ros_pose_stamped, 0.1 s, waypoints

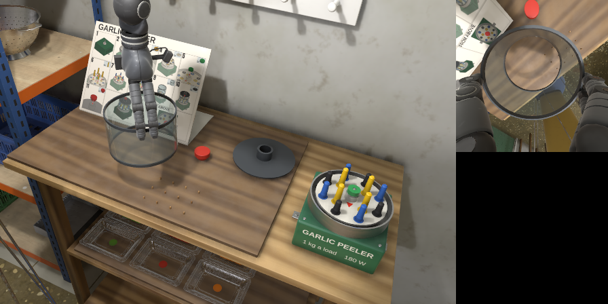R 549 16 214, 0 1 -100, -42 -91 -1, 152, tips 0 -101 171, 15 100 172, -15 100 172. Camera 114 -702 752, 57 53 -63, 72 -69 7
pose: {position: {x: 0.5493, y: 0.0159, z: 0.2138}, orientation: {x: -0.976, y: 0.216, z: 0.000, w: 0.004}}
gripper: {position: 0.1523}
thumb: {thumb_x: 0.0000, thumb_y: -0.1011, thumb_z: 0.1709}
index: {index_x: 0.0152, index_y: 0.0997, index_z: 0.1720}
middle: {middle_x: -0.0152, middle_y: 0.1002, middle_z: 0.1718}

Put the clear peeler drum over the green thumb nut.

pose: {position: {x: 0.5851, y: -0.0538, z: 0.2309}, orientation: {x: -0.976, y: 0.216, z: 0.001, w: -0.001}}
thumb: {thumb_x: 0.0000, thumb_y: -0.0737, thumb_z: 0.1809}
index: {index_x: 0.0152, index_y: 0.0785, index_z: 0.1799}
middle: {middle_x: -0.0152, middle_y: 0.0781, middle_z: 0.1806}
